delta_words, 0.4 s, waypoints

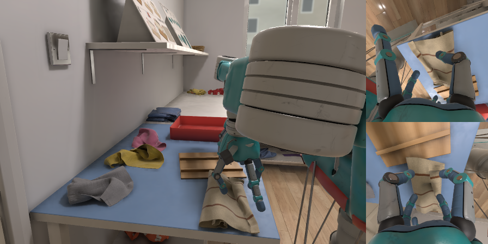R 146 275 700, -15 99 2, 56 10 -82, 66, tips 0 -40 123, 40 0 123, 0 40 123, -40 0 123. L 122 275 512, 2 100 5, -96 3 -29, 50, tips 0 32 123, 89 0 114, 0 -32 123, -95 0 109. Base. Camera 371, 0 24 97, 100 0 0

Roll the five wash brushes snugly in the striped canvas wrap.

R left 29 up 4 away 5 tipnear 1 tipright 6 open 14t500494500i507500500m500507500r493500500 L left 32 up 4 away 12 tipnear 2 ccw 12 open 8t500505500i504500496m500495500r499500499 B500500500
